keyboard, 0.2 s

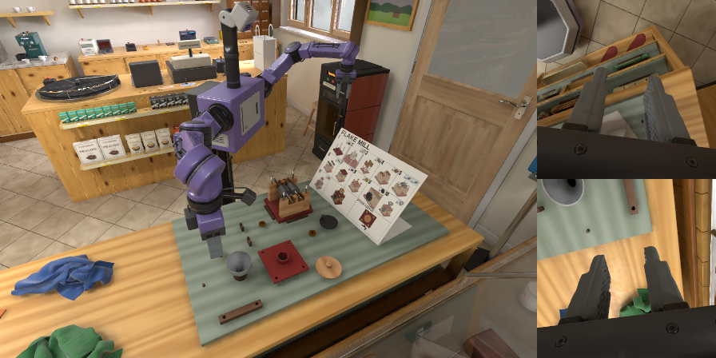R -128 493 418, 0 100 0, 35 0 -94, 36. L 380 493 1402, 0 100 0, 99 0 -16, 38. Base. Camera 816, 0 59 81, 100 1 0

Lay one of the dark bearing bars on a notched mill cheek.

R> d8 f11
